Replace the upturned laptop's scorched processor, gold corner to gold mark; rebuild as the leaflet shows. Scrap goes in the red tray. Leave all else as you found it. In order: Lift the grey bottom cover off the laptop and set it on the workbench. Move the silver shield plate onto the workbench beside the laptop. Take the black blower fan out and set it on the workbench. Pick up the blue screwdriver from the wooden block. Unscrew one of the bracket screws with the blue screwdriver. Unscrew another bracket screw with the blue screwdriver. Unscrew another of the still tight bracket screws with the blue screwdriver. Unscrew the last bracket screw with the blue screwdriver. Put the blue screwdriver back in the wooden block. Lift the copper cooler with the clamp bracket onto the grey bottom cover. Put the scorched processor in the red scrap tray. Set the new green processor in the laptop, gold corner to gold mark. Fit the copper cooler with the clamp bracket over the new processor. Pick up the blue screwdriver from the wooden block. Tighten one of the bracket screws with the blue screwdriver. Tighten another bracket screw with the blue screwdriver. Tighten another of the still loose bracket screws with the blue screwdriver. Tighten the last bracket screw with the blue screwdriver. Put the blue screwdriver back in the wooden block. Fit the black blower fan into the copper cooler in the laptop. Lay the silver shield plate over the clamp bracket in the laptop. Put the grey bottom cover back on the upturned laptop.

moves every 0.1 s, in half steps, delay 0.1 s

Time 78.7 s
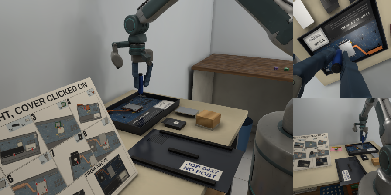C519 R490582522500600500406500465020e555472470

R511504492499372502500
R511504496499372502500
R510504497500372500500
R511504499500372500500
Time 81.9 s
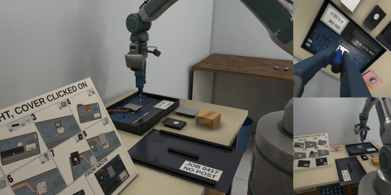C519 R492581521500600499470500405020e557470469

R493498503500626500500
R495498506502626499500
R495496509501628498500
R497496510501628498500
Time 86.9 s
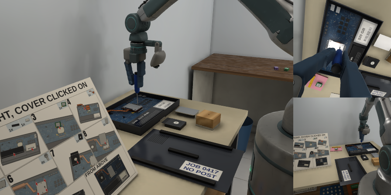C519 R490581521500600500582500442020e556471469

R478498491500620500500
R478498494500620500500
R478498497500622500500
R478498499500622500500
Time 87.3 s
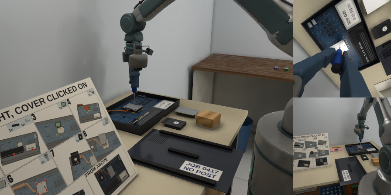C519 R486581520500600500512500401020e553472469

R478496500500622500500
R477496501500622500500
R479498503500622500500
R480498505501622499500
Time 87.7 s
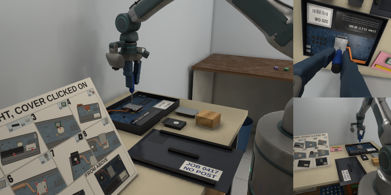C519 R481581520500600499433500426020e551476469

R484496506503622500500
R486496507502622501500
R488498508502622500500
R490498508500622500500
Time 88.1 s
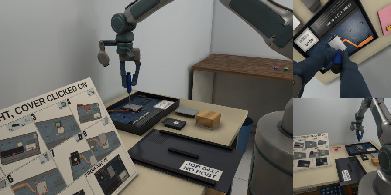C519 R477581522500600500400500501020e548479470

R491498506500622500500
R493498503500622500500
R494496502502622499500
R496496502501620498500
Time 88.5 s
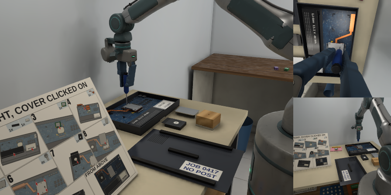C519 R475581523500600500435500576020e547481471

R498496499500620500500
R499498498500614500500
R500496498500576500500
hold
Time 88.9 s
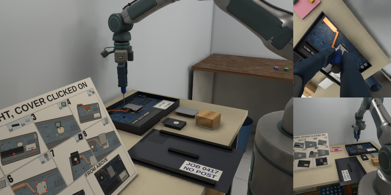C519 R474581523500600500512500599020e547482471

R501496498502506500500
R501498498
R501498498500500500500
R502500499
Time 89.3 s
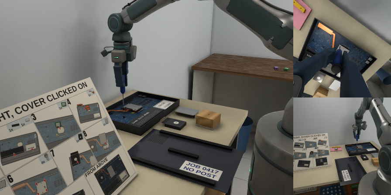C519 R474581523500600500526500597020e546482471

R502502499500498500500
R501506498
R501508498500498500500
R500508498500474500500
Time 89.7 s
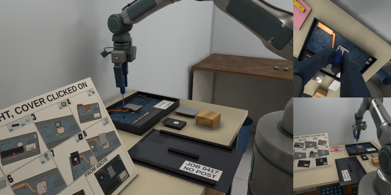C519 R474582523500600500525500597020e546482471

R496506499500428500500
R493504497500392502500
R492504496500378502500
R493504495500376502500
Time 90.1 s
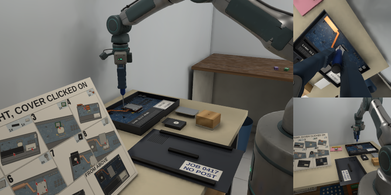C519 R473582523500600500484500599020e545484471

R494504493499376502500
R497504491499376502500
R499504490500376503500
R500504488501374502500
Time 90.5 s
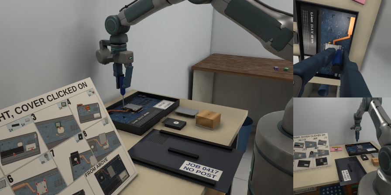C519 R471582522500600500415500553020e544485471

R502504489501374502500
R503504490500376500500
R505504490500376500500
R507504492500376500500
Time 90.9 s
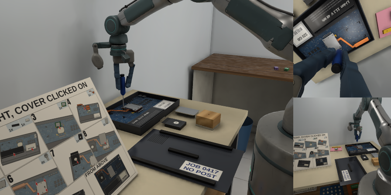C519 R471583520500600500405500470020e544483470

R511504493499376502500
R511504494499376501500
R512504496500376503500
R513504499501376502500
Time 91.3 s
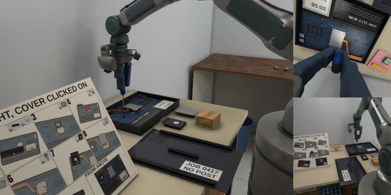C519 R473582519500600500460500408020e545482469

R513504502500376500500
R510504502502374500500
R509504504502374500500
R508504506502376501500
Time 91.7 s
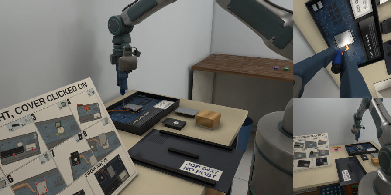C519 R475582519500600499543499410020e546480469

R507504508500376500500
R505504509501376502500
R503504510501376502500
R501504510501376502500
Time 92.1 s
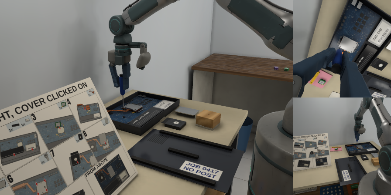C519 R476582520500600499596499474020e547480470

R498504508500376502500
R499504506502402502500
R499504502503446503500
hold
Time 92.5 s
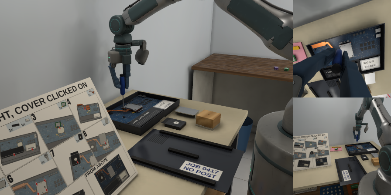C519 R476582522500600499586500551020e547482471

R501504498502498501500
hold
hold
R500496500
R500490500
